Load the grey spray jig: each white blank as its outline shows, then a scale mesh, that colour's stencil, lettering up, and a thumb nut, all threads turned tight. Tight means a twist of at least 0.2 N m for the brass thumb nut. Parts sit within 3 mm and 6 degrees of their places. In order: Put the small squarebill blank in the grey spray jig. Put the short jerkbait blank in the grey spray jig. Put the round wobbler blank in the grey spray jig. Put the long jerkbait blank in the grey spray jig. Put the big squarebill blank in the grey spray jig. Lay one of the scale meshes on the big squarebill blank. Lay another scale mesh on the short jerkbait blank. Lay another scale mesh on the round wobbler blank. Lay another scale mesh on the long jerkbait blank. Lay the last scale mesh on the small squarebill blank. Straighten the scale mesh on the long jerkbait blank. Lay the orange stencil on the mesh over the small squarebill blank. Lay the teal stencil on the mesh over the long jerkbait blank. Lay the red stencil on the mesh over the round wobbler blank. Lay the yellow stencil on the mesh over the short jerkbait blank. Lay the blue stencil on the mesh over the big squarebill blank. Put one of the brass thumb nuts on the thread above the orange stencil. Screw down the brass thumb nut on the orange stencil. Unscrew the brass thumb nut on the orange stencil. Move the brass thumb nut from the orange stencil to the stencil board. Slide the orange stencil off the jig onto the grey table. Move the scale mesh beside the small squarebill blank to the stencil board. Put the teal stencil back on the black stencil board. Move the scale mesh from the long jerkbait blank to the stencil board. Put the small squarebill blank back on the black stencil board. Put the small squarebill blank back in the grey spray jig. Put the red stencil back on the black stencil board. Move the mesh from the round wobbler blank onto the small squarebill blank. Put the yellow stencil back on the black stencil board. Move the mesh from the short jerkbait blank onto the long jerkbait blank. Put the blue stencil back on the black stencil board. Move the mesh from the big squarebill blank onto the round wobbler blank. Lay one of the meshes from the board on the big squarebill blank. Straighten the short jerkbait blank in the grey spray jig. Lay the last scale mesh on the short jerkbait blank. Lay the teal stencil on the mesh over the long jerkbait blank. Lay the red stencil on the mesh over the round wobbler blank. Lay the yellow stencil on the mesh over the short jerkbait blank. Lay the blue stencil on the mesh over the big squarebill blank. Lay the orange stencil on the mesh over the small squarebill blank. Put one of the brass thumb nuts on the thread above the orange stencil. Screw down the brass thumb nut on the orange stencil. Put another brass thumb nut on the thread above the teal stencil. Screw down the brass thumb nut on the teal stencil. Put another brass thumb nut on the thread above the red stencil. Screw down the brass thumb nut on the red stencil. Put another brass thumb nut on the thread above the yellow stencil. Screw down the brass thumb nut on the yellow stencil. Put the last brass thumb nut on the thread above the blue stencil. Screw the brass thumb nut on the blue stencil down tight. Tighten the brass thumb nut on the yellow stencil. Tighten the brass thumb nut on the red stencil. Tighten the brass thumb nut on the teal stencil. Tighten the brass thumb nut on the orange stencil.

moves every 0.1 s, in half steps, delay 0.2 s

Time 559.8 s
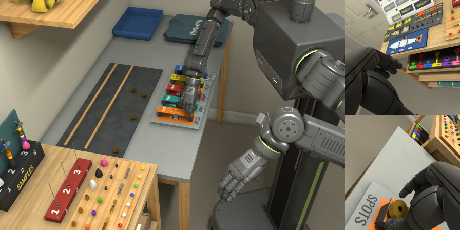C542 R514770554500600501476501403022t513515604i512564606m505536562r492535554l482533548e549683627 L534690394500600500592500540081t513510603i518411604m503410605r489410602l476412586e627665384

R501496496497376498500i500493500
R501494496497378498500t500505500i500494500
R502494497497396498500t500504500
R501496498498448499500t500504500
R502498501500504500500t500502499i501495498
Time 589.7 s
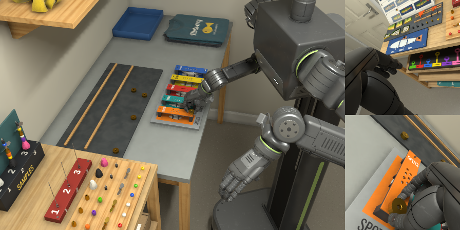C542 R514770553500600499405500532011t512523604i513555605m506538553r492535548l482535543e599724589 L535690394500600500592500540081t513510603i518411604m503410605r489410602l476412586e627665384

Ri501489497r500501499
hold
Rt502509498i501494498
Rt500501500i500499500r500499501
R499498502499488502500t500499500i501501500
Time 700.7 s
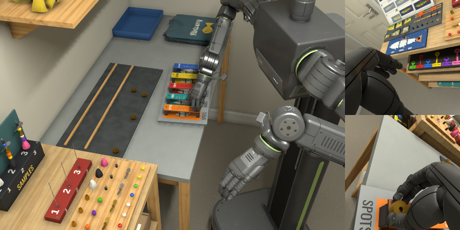C542 R522770559501600499451500413017t514523604i520551605m505554604r492533550l482533545e557678631 L535690394500600500592500540081t513510603i518411604m503410605r489410602l476412586e627665384

R495498506500428500500
R498498503499422502500t497513496i499495498r500501499l500501499
R497498500496412499500t496511497i498493498m499492497
R497498498496402499500
R497498498496394499500
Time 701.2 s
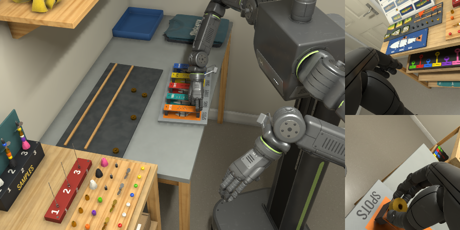C542 R522770560500600501504501400017t515525604i520554605m506556605r492534548l482534543e550677629 L535690394500600500592500540081t513510603i518411604m503410605r489410602l476412586e627665384

R497498498498390499500r500501499
R497498498498398499500
R497498498500412500500i500495499m500494498l500501500
R497498498500436500500t498506498i500498499m500497499
R498498496501464498500t500499500i499500500m500501500r500499501l500499500
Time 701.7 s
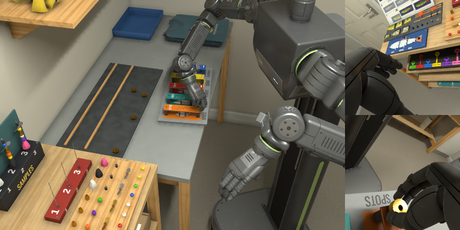C542 R522770560500600500570500429017t515524604i520553605m505555605r492535547l482535543e544687623 L535690394500600500592500540081t513510603i518411604m503410605r489410602l476412586e627665384

R498498496501502498500i499501500l500499500
R500498497500540500500t499498500i500501500m500502500
R501500498499580502500t499498500i500502500m500502500
R503500500499612502500t499497500i500503500m500504500
R502498501499624502500t498494500i500507500m500505500r500500503l500500501
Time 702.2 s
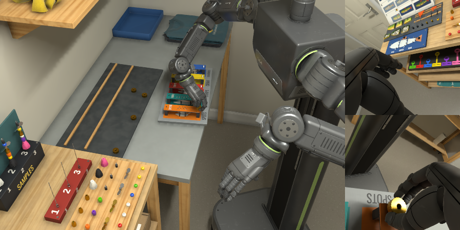C542 R522770560500600500565500424023t515521604i520556605m505557605r492534548l481534543e544687623 L534690394500600500592500540081t513510603i518411604m503410605r489410602l476412586e627665384

R500498503498618499500l501499504
R500498503500608500500t498497500i500504500r500499503l500500504
R502498501499594502500r499501503l500499502
R502496497497582500500r500500503l500500501
R505496494494570501500r500501503l500500501e535500510
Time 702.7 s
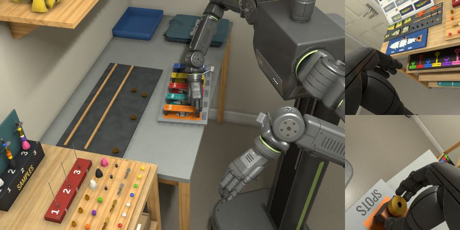C542 R521770561500600502487502401034t513516604i520562605m505562605r492533552l482534547e551676629 L535690394500600500592500540081t513510603i518411604m503410605r489410602l476412586e627665384

R504498495496566499500r500500502
R502498497497574500500r500500502l500500501
R500498500499596502500l501499503e624576494
R496498505500620503500t500503500i500497500m500497500
R496498512503638502500t500505500i500495500m500496500e705644427
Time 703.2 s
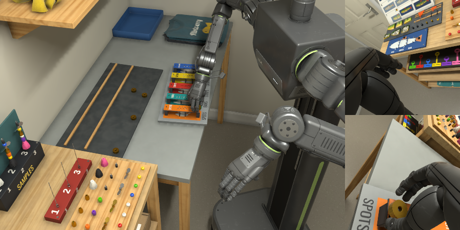C542 R522770558502600499438500422034t513516604i520562605m505562605r492534555l482533548e562681631 L534690394500600500592500540081t513510603i518411604m503410605r489410602l476412586e627665384

R499498514504642501500m500496500e697652384
R504500508503628500500t500499500i500495500m500496500e656636362
R503500502503600500500t500498500i500495500m500496500e604602375
R501500498503542500500t500501500i501500500m501500500
R500502497500484500500t500507499i500499499m500499499r500500499l500500499
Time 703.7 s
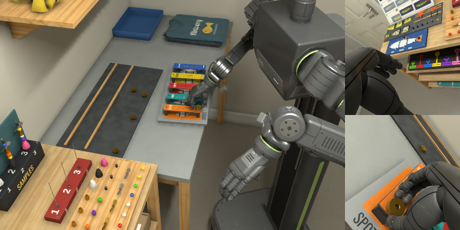C542 R522769560500600499400500503025t513518604i520556605m505556605r492534556l482533550e598709611 L535690394500600500592500540081t513510603i518411604m503410605r489410602l476412586e627665384

R500502500500436500500t501512498i499497499m500497499r500500497l500500498
R500502503500408500500t501516496i499494498m500494498
R500500503500394500500l501500498
R500500500498390499500i500494498m500495498r500500498l501500498
R498500499498390499500i499494499r500500498
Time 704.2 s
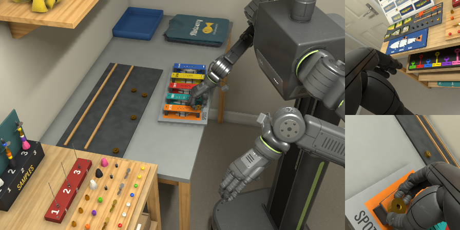C542 R522770560500600500406500465019t515524604i520554604m505555604r492534553l482533548e587698623 L535690394500600500592500540081t513510603i518411604m503410605r489410602l476412586e627665384

R500500500498394499500r500500498l500500498
R500500503500406500500t500514496i499496499r500500498l500500498
R500498507500420500500i500498499m500496499r500500498
R497498508500430500500
R497498508500432500500r500501498l500501498
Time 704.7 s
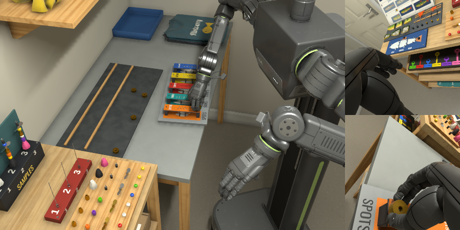C542 R522770559500600500455500411018t514523604i519552604m505554604r492534550l483533545e556677631 L535690394500600500592500540081t513510603i518411604m503410605r489410602l476412586e627665384

R498498503500426500500
R497498500497418500500t497512497i499494499m499494498
R498498499496408499500
R498498499496398499500t497510497m500493498r499501499l500501499
R498498499498392499500
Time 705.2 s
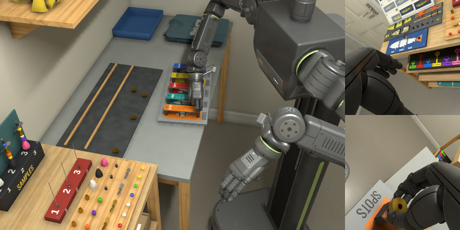C542 R522770560500600501509501400018t515525604i520554605m505555604r492535548l482534544e549678628 L535690394500600500592500540081t513510603i518411604m503410605r489410602l476412586e627665384

R498498499498390499500
R497498498498402499500
R500498497500420500500
R500498497500448500500
hold
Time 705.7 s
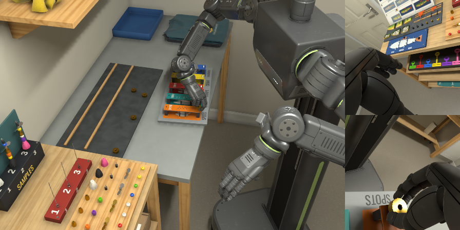C542 R522770560500600500573500432018t515524604i520554605m505555605r491535547l482535543e543688622 L535690394500600500592500540081t513510603i518411604m503410605r489410602l476412586e627665384

Rt497512496r500501499
hold
hold
R501500498500500500500
hold
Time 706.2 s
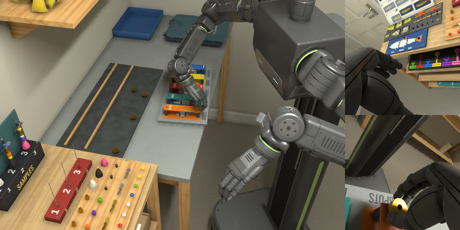C542 R522770560500600500580500441018t514524604i520553605m505555605r491536547l482535543e542690621 L535690394500600500592500540081t513510603i518411604m503410605r489410602l476412586e627665384

hold
R501498498
Rt498507498i500497499m500496498
R500498497t500501500i500499500m500499500
R498498496501510498500t500499500i500501500m500501500
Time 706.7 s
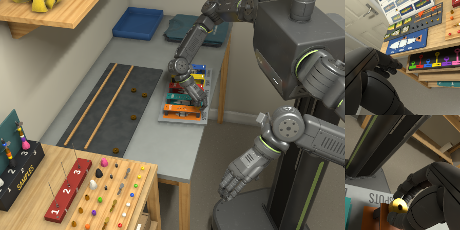C542 R522770560500600500580500440018t514524604i520553605m505555605r491536547l482535543e542689621 L535690394500600500592500540081t513510603i518411604m503410605r489410602l476412586e627665384

R500500497500536500500t500499500i500502500m500502500
R501500498499570502500t499498500i500502500m500502500
R503500500499604502500t499498500i500503500m500503500
R502498501499622502500t499494500i500506500m500505500r500499502l500500501
R502498501498620499500t499495500r500499503l500499503
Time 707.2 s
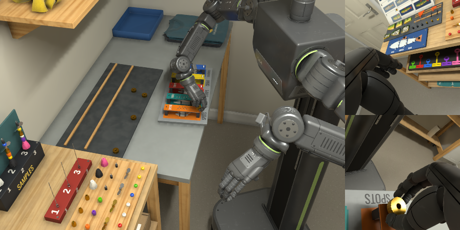C542 R522770560500600501556500417024t514521604i520556605m506558605r491536547l482535543e546685624 L534690394500600500592500540081t513510603i518411604m503410605r489410602l476412586e627665384

R500498503499610502500i500504500m500503500r500497504l500498506
R502498501499598502500r500499505
R503498500497586500500l500500502
R504496495496574499500r500500503l501500501e532496511
R505496494496568499500l501500501
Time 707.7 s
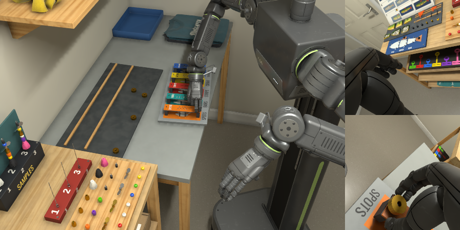C542 R521770561500600502479502402034t513516604i520562605m506562605r492534553l482533548e551675630 L535690394500600500592500540081t513510603i518411604m503410605r489410602l476412586e627665384

R502498497497570500500r500500502
R501498498499590502500l500500501
R498498503500616503500t499502500i500498500m500498500l500500501
R497498508502638504500t500505500i500495500m500496500
R498498513503646502500t500505500
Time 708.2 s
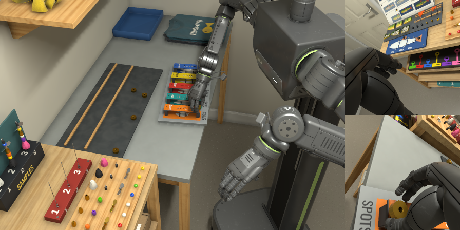C542 R522770558502600499428500431033t513516604i520562605m506562605r492534555l482533549e567685630 L534690394500600500592500540081t513510603i518411604m503410605r489410602l476412586e627665384

R502498511503634500500t500504500i500495500m500496500
R504500505503608500500t500499500i500495500m500496500
R501500498503552500500m500496500
R500502497500496500500t500504500i499499500m500499500
R500502500500444500500t501511498i499497499m500498499r500500498l500500498e445442571
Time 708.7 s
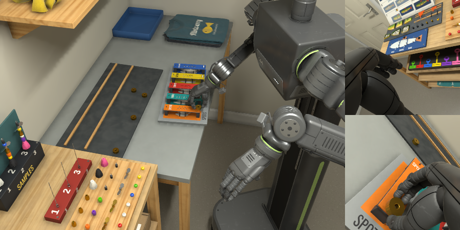C542 R522769560500600500400500509024t513519604i521555605m506556605r492534555l482533550e599710609 L535690394500600500592500540081t513510603i518411604m503410605r489410602l476412586e627665384

R502502501500412500500t501516496i499495498m499495498l501500498
R502500501500396500500i499494498r500500497
R500500500498390499500t499514496i499494498m500495498l501501498
R500500500498390499500r500500498
R500500500498392499500m500495498r500500498l500500498
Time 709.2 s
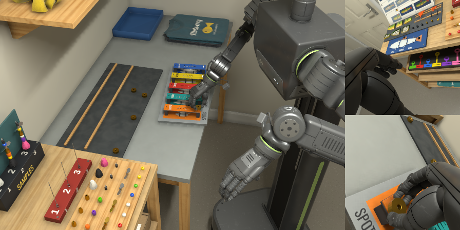C542 R522770560500600500412500453018t514523604i520553605m505554604r492534552l483533548e580693627 L535690394500600500592500540081t513510603i518411604m503410605r489410602l476412586e627665384

R500500503500404500500r500500498l500500498
R498498506500418500500
R497498508500430500500t501514496i500498500r500500498l500500498
R497498508500432500500
R496498505500426500500
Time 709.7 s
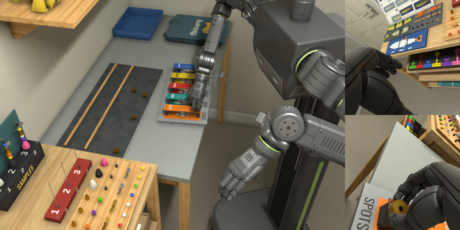C542 R522770560501600500462500407018t514523604i519552604m505554604r492534550l482533545e554676630 L535690394500600500592500540081t513510603i518411604m503410605r489410602l476412586e627665384

R498498503497420500500t498512496i499494498r500501498l500501499
R498498499496410499500t497511497m500493498
R498498499496400499500
R498498499497392500500
R498498499498390499500
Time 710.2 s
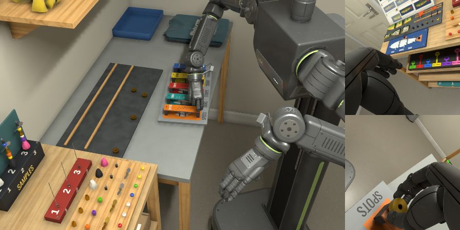C542 R522770560500600500521500402018t515524604i520554605m505555604r492535547l482534543e548679628 L535690394500600500592500540081t513510603i518411604m503410605r489410602l476412586e627665384

R498498499500400500500t497511497r499501499l500501499
R497498498500416500500t497510497i499495499m500495498r500501500l500501500
R498498496501442498500t499504499i500498499m500498499
R500498497501470498500t501500500i500501500m500501500r500499500l500499501
R500498497501510498500t500499500i500501500m500501500r500499500l500499500
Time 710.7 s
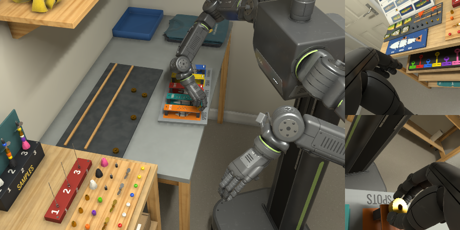C542 R522770560500600500577500436018t514524604i520554605m505555605r492536547l482535543e542689621 L535690394500600500592500540081t513510603i518411604m503410605r489410602l476412586e627665384

R500498497500548500500t499498500i500502500m500502500
R501500498499588502500t499498500i500502500m500502500
R502500501499616502500t499496500i500505500m500505500
R503498502499622502500t498494500i500505500m500505500r500499503l501498502
R502498504500616500500t498496500i500505500l501499505
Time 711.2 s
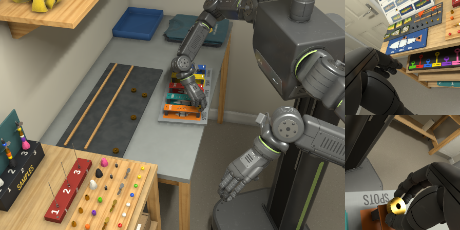C542 R522770560500600501548500412025t515520604i520557605m505558605r492535547l481534543e546684625 L534690394500600500592500540081t513510603i518411604m503410605r489410602l476412586e627665384

R500498503500606500500r500500506l501499504
R502498501497592500500
R502496497496578502500r500500503l500500501
R505496494496568502500r500500502l500500501e537504510
R504496495497566500500r500500502l500500501e550522507
